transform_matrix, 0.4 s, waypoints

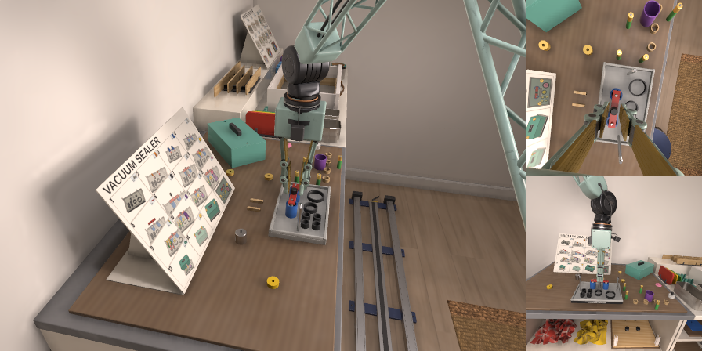R 471 -599 107, 0 0 -100, -100 -2 0, 26. Base. Camera 387 225 674, 17 -82 -55, -97 -22 2
matrix: 0.022 -1.000 0.000 0.471 -1.000 -0.022 0.001 -0.599 -0.001 0.000 -1.000 0.107; gripper: 0.026
base: 0.000 0.000 0.000

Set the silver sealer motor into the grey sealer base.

matrix: 0.026 -1.000 0.000 0.471 -1.000 -0.026 0.001 -0.598 -0.001 0.000 -1.000 0.125
